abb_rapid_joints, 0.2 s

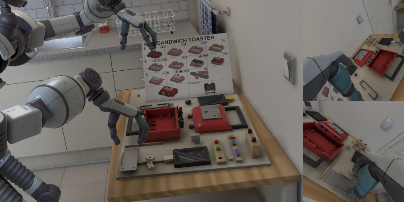R joints 88 71 -74 140 39 -80 70, 559 -251 94, 0 -8 -100, 100 0 0, 61, tips 22 17 153, 30 99 155, 6 99 155. L joints 101 66 -53 132 75 -82 40, 595 220 313, 1 1 -100, -93 37 0, 119, tips 22 14 152, 30 -130 154, 6 -130 154. Torso joints 435. Base. Camera 740 -1639 754, -6 93 -35, 99 2 -11
T_ROB_R: MoveAbsJ [88.5,70.6,-74.5,139.5,39.0,-79.6,69.7], vmax, fine, tool0;
T_ROB_R: g_MoveTo 61.5;
T_ROB_R: Set_thumb [21.6,16.8,153.2];
T_ROB_R: Set_index [29.7,98.9,154.9];
T_ROB_R: Set_middle [5.9,98.5,154.5];
T_ROB_L: MoveAbsJ [100.7,66.5,-53.0,131.6,74.8,-82.3,39.8], vmax, fine, tool0;
T_ROB_L: g_MoveTo 119.0;
T_ROB_L: Set_thumb [21.5,13.6,151.9];
T_ROB_L: Set_index [29.9,-129.6,153.6];
T_ROB_L: Set_middle [5.8,-130.2,154.5];
Set_torso [435.3];
Set_base [0.0,0.0,0.0];

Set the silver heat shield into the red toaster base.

T_ROB_R: MoveAbsJ [86.8,70.7,-75.1,139.2,37.0,-78.4,70.3], vmax, fine, tool0;
T_ROB_R: g_MoveTo 44.1;
T_ROB_R: Set_thumb [22.6,35.8,151.2];
T_ROB_R: Set_index [29.7,86.9,153.9];
T_ROB_R: Set_middle [5.9,92.5,153.5];
T_ROB_L: MoveAbsJ [94.3,74.1,-52.2,133.4,77.9,-73.1,30.6], vmax, fine, tool0;
Set_base [0.0,0.1,0.0];
